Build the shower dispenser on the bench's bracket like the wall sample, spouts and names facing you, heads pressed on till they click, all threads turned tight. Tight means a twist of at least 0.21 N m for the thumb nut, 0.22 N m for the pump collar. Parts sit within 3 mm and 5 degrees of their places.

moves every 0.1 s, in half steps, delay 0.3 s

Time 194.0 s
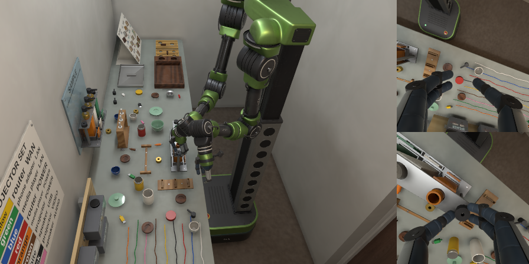C544 R491787503504600497583495444023t500477643i512518646m488517646e538732575 L520756441500600500536500407036t500527645i512474647m488474647e575738505

R500498500498338504500t500503499
R498496499496346503500t500496502i500499501m500499501
R498496499495388504500t500507499i500493498m500494499
R500496500495444504500t500520493i500484494m500485495
R502498501496522503500t500530486i500477489m500477490
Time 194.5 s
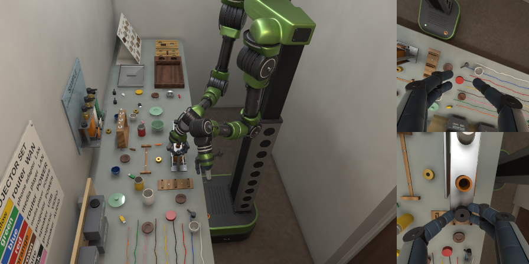C544 R491787503505600504589493545024t500477643i512517646m488517645e542736587 L520756441500600500536500407036t500527645i512474647m488474647e575738505

R504498502497586501500
R504498502498628499500t500527487i500477490m500477490
R502498501499650502500
R502496501499658502500i500478490
R501496503501662503500
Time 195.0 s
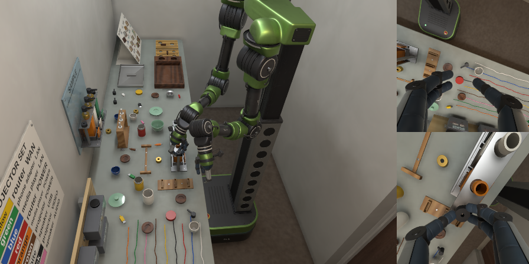C544 R491787503504600503584495554017t500480643i512514645m488514645e542736587 L520756441500600500536500407036t500527645i512474647m488474647e575738505

R501496503501662503500
R501496503503656504500
R501496503503614504500
R501496503503568504500
hold
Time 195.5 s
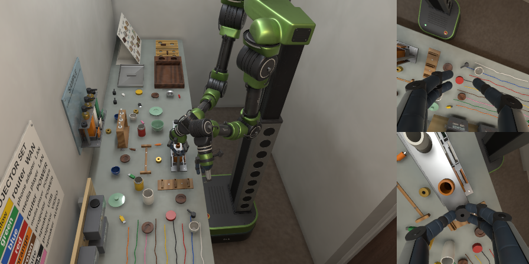C544 R491787503505600497588494453017t500480643i512513645m488514645e538732574 L520756441500600500536500407036t500527645i512474647m488474647e575738505

Rt500526488i500479490m500478490
hold
hold
Rt500520492i500484493m500484493
R500496504500490500500t500507498i500494498m500494498
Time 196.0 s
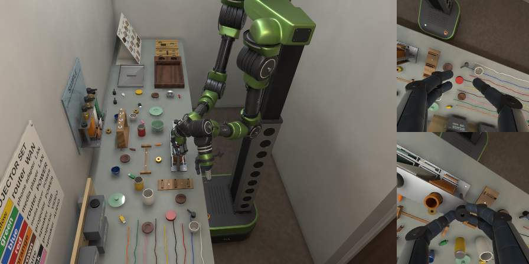C544 R491787503502600496563496423017t500480643i512513645m488514645e536730570 L520756441500600500536500407036t500527645i512474647m488474647e575738505

R498496504500452500500t500499500i500501500m500501500
R498496504500410500500t500498500i500502500m500502500
R499498502500376500500t500497500i500502500m500502500
R501498503502358501500
R501498503501350503500i500499499
R501498503499348502500t500502499
